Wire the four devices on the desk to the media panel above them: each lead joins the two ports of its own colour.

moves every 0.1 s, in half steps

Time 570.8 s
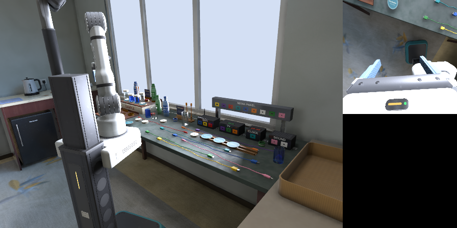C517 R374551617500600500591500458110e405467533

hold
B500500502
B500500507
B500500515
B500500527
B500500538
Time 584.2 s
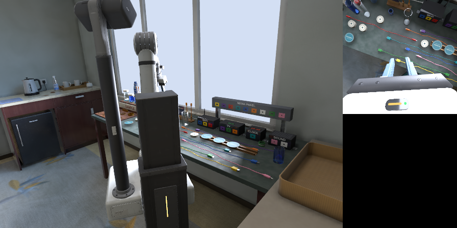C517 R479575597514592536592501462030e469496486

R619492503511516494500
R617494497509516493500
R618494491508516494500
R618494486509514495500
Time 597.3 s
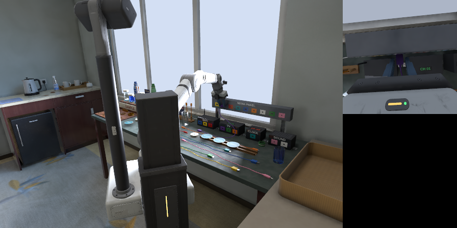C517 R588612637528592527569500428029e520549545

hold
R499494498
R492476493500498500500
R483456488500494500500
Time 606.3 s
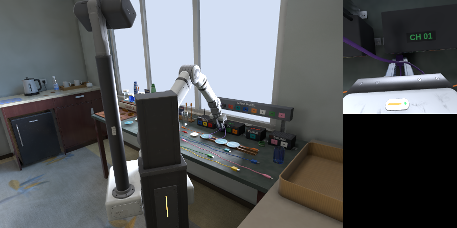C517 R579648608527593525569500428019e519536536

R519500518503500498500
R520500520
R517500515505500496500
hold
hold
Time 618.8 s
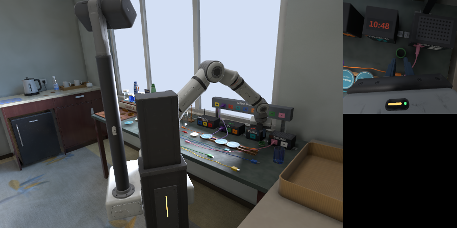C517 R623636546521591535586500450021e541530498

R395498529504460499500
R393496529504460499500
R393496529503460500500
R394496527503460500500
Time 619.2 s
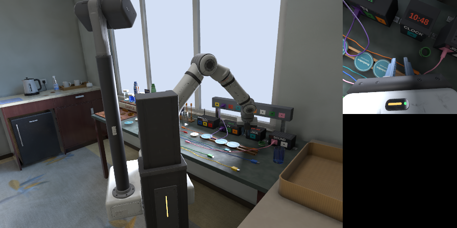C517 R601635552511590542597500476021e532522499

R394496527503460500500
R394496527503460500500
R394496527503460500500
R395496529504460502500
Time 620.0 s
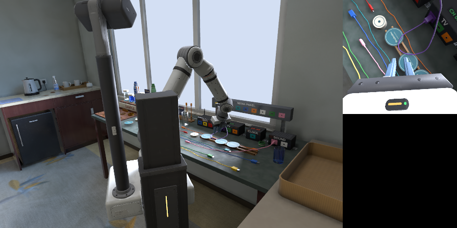C517 R559634564485588546595500531021e517512503

R395498529504462502500
R394502527502460503500
R396508526502460503500
R396512526502462503500
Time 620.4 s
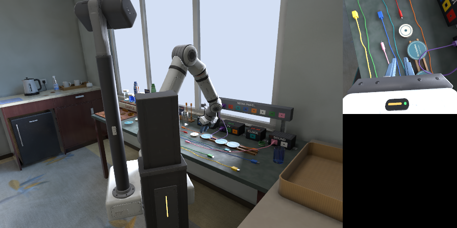C517 R537635570472587542583500555021e511511507

R399514526504462502500
R409516523502464503500
R424518519502470503500
R441524516502476503500
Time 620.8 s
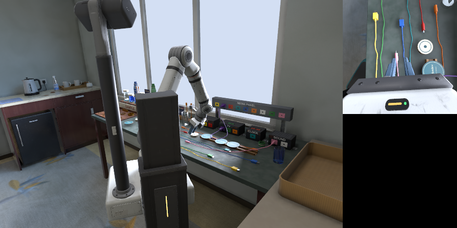C517 R520638574462585536568500573021e507512513

R457526511501482502500
R477518506
hold
hold
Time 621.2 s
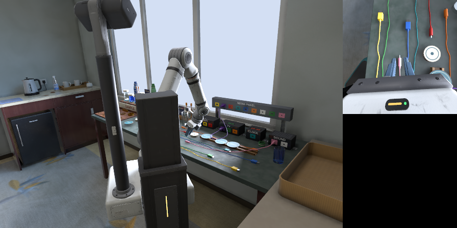C517 R515641575459585533564500577021e506513516

hold
hold
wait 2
R500520497500506500500
R498540494500510500500
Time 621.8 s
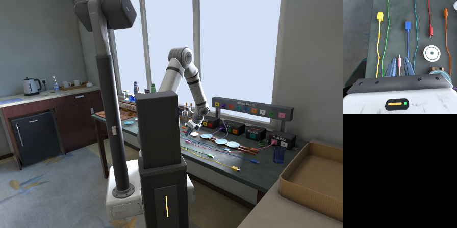C517 R516642575460585534565500576021e507514517

R498552494500512500500
R498548497500508500500
R499538498
R500528500500502500500
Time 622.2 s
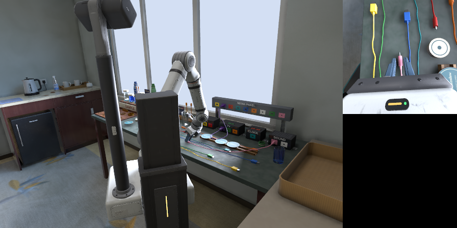C517 R515652575462585536569500572021e511519521

R500514500
hold
hold
R500500500500500500479
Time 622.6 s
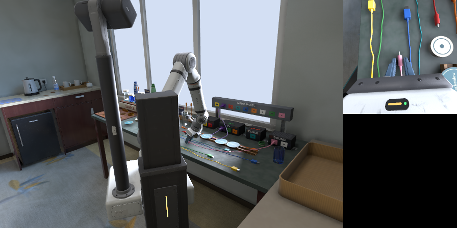C517 R515654575462585537569500572021e512520522

R500500500
hold
hold
hold
hold
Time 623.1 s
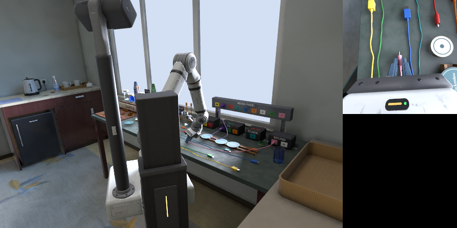C517 R515654575462585537569500572012e512520522

R507472499500504500500
R519444498500510500500
R539420495500520500500
R559416491500530500500
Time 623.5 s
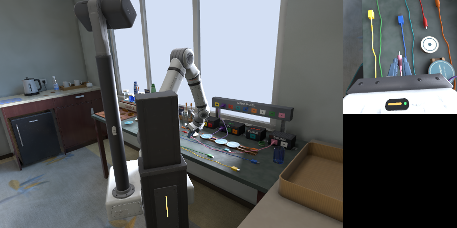C517 R520642574466585540576500565012e509514516

R581420490500536500500
R594430487500536500500
R603440488500536500500
R607448487500536500500
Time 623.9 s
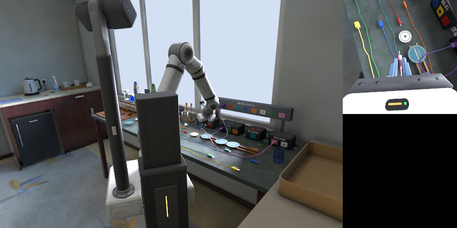C517 R540628571477585547590500543012e507508505

R611460486500536500500
R616472485500536500500
R618482486500538500500
R618482486499538498500
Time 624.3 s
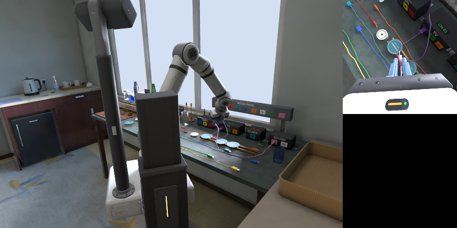C517 R563623568489585552598501519012e512509500

R618482486500536497500
R620482484500536497500
R620484484500536500500
R620482484500538500500
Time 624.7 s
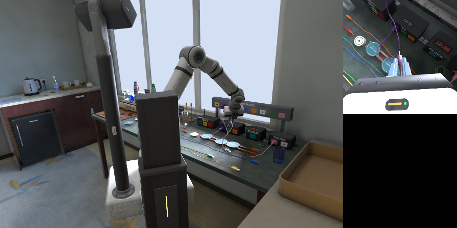C517 R587619564503585553600501494012e519512499

R618482486500538500500
R617482484500538497500
R619482483500536497500
R619482483499536498500
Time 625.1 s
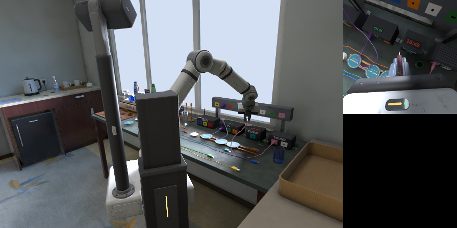C517 R611616561517585550595500468012e527518498

R619482483500536500500
R618482486500536500500
R617482484502538499500
R616482485500536497500
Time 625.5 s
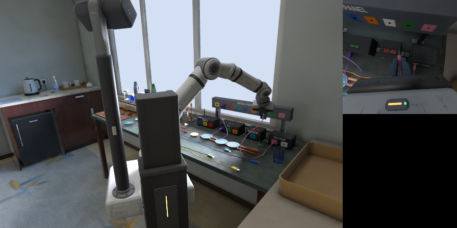C517 R635612557529585544583501445012e537526499

R604484487499534498500
R593490488500530500500
R567504491502524499500
R542516495502518499500
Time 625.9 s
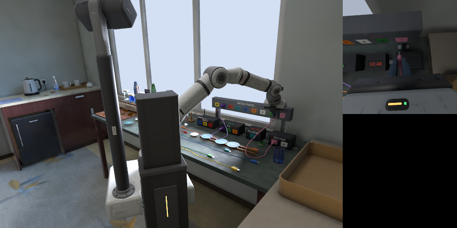C517 R652611555537585538572500430012e546537501

R519514498499510498500
hold
hold
hold
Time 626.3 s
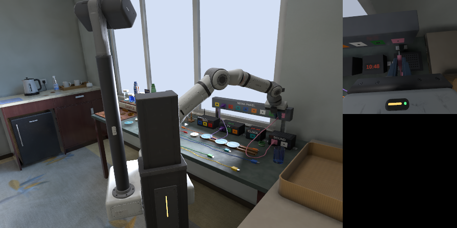C517 R654613554538585536569500428012e547539501

hold
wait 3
R511500511
R519498521
R523502525
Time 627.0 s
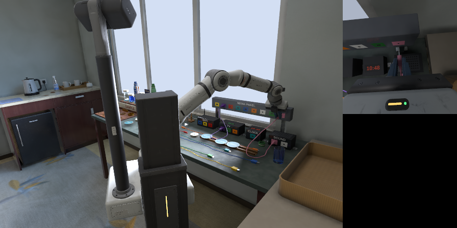C517 R655613557538585536569500428012e549542503

R522500521
R518500516
R516500513
R513500513
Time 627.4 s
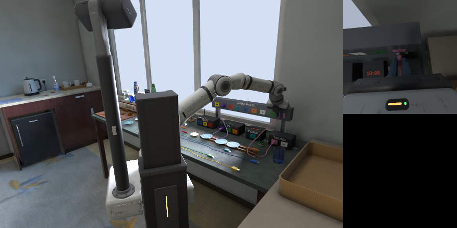C517 R659613560538585536569500428012e552548505

R514498514502502499500
R515500516
R515502516502500499500
R516502518503500498500
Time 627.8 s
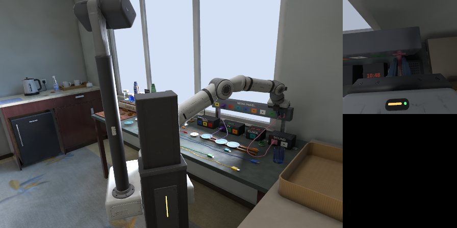C517 R661613562537586536569500428012e554553506

R518502519503500495500
R515502516
hold
hold
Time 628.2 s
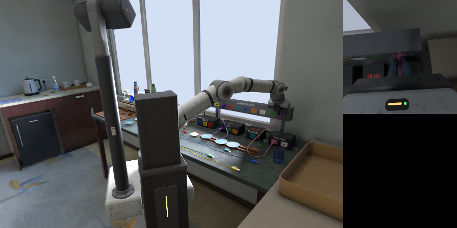C517 R661613562537586536569500428012e554555507

R506502508
R500500500505500496510
R498500497
hold
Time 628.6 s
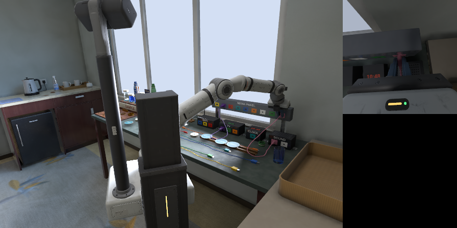C517 R661613562538585537569500428014e553552506

hold
R499494498
R491476495500502500500
R477454487500506500500
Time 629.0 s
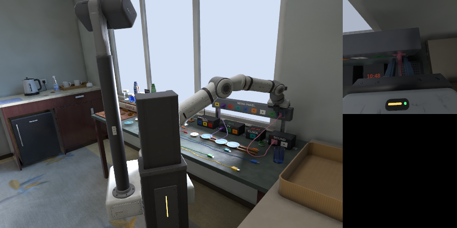C517 R661611562539584537569500427022e552549505

R450452478499518498500
R424468471500530500508
R404494469500538500500
R399514465500540500500
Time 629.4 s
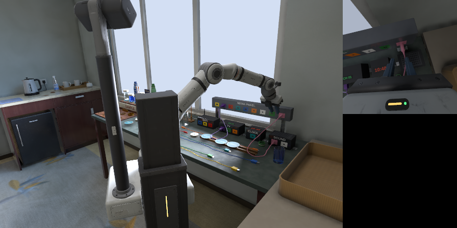C517 R647604556545584530555500416030e539530503

R397532466498540501500
R397534466498540501500
R397536466500540503500
R397536464500540503500
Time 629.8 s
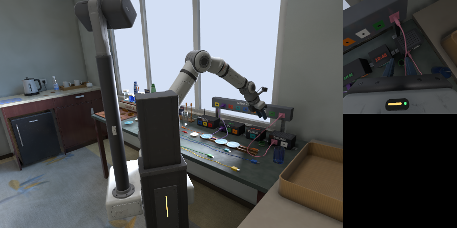C517 R626611550552584516529500404030e524517502

R397536464500540503500
R399536465500542500500
R399534465500542500500
R399534465500542500500
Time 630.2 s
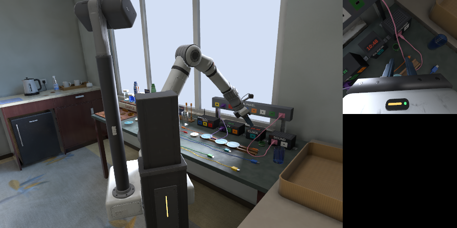C517 R605618543554584501502500400030e514510502

R399534465500540503500
R399536465500540503500
R399534465501542502500
R397534466500542500500
